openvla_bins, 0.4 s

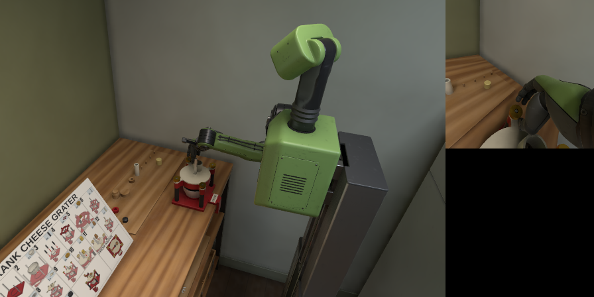R -147 45 1439, -34 77 55, -4 -59 81, 32, tips 3 29 120, 24 75 126, 6 77 125, -10 40 62. Base. Camera 1849, 9 -83 -56

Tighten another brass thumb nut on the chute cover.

128 128 128 128 128 128 149 136 122 128 128 128 128 128 126 129 128 128 129 128 128 128
